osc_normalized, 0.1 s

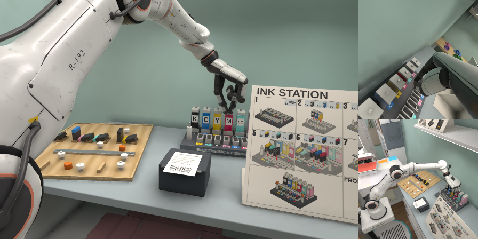R 802 -229 142, 4 -3 -100, 28 -96 4, 0, tips 22 57 175, 24 75 179, 9 63 97, -14 59 85, -30 57 78. Base. Camera -72 -251 347, 93 23 -28, 24 -97 2

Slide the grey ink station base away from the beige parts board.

[-0.011, -0.049, -0.082, 0.022, -0.025, -0.077, 1.00, 0.000, 0.000, 0.000, 0.000, 0.000, 0.000, 0.000, 0.000, 0.000, 0.000, 0.000, 0.000, 0.000, 0.000, 0.000, 0.000, 0.000, 0.000]
